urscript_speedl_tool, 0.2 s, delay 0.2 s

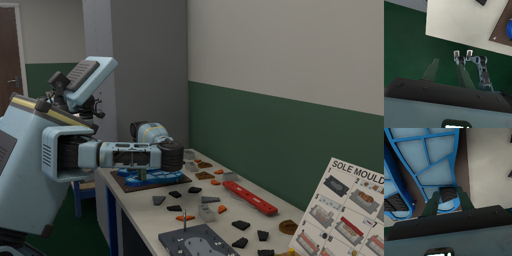R -226 546 1549, -1 100 0, 42 0 -91, 44. L -528 460 1817, 1 100 0, 42 0 -91, 44. Base. Camera 584, 0 21 98, 100 1 0

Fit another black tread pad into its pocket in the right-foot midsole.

speedl(in_tool([0.006, 0.011, -0.077, 0.00, 0.00, 0.00]), a=5) # right
rq_move(154) # right
speedl(in_tool([0.000, 0.000, 0.000, 0.00, 0.00, 0.00]), a=5) # left
rq_move(154) # left
set_base([0.000, 0.000, 0.00])
